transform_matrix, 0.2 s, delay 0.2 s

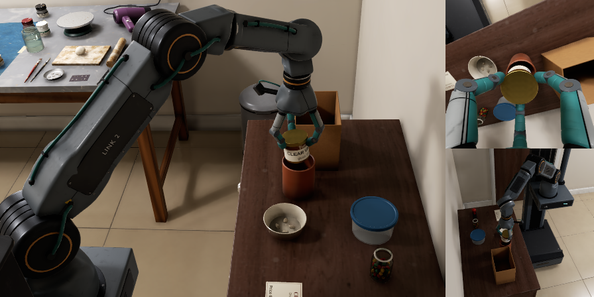R 479 -441 172, 1 2 -100, 64 -76 -1, 54, tips 0 -36 146, 31 18 146, -29 17 146. Camera -516 -436 921, 78 13 -61, 11 -99 -8
matrix: 0.765 0.644 0.010 0.479 0.644 -0.765 0.022 -0.441 0.022 -0.011 -1.000 0.172; gripper: 0.054; thumb: 0.000 -0.036 0.146; index: 0.031 0.018 0.146; middle: -0.029 0.017 0.146

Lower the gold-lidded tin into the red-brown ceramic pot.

matrix: 0.765 0.644 0.017 0.482 0.643 -0.765 0.036 -0.445 0.036 -0.017 -0.999 0.132; gripper: 0.039; thumb: 0.000 -0.010 0.136; index: 0.000 -0.004 0.129; middle: 0.001 -0.001 0.131
